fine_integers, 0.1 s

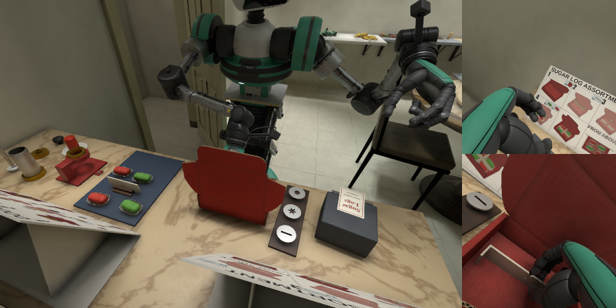R 575 91 33, 8 -3 -100, 100 1 8, 14, tips 15 33 124, 24 62 126, 7 62 125, -10 39 64, -22 39 59. L 516 429 312, 61 -50 -61, -64 -77 -1, 34, tips 15 -22 124, 24 -71 126, 6 -71 125, -10 -40 66, -21 -39 60. Base. Camera 994 242 512, -75 -27 -61, -34 94 0
57460,9136,3310,21617,21714,628,1417,1488,3255,12450,2426,6184,12577,652,6160,12538,-966,3937,6436,-2152,3891,5895,51638,42890,31215,24253,-8826,12006,3412,1457,-2217,12432,2366,-7140,12564,598,-7118,12493,-985,-4025,6607,-2145,-3917,5964,0,0,0

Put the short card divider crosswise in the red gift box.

57480,9147,3619,21617,21714,628,1423,1463,3269,12448,2426,6213,12579,644,6112,12537,-967,3978,6511,-2089,3957,5864,51637,42887,31217,24253,-8827,12006,3453,1470,-2195,12435,2419,-7094,12565,596,-7137,12500,-990,-4033,6540,-2100,-3915,5894,-10,15,1
